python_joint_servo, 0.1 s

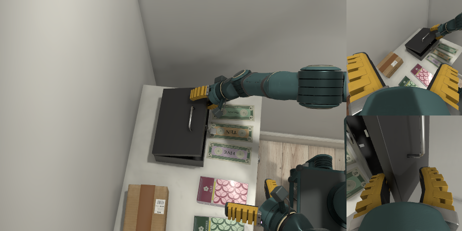R joints -35 69 -55 108 146 33 -34, 655 -195 125, 69 0 -72, 72 -1 69, 50. L joints 10 -2 -2 131 81 30 32, 503 193 432, 70 -55 -45, -71 -62 -35, 87. Torso joints 155. Camera 577 429 1365, 12 -40 -91, -99 -15 -7
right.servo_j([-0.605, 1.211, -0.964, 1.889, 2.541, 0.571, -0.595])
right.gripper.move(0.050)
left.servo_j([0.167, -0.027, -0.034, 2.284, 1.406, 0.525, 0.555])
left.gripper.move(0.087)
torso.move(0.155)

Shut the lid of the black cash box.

right.servo_j([-0.615, 1.279, -0.981, 1.922, 2.630, 0.651, -0.635])
right.gripper.move(0.049)
left.servo_j([0.154, 0.023, -0.023, 2.278, 1.380, 0.451, 0.557])
left.gripper.move(0.049)
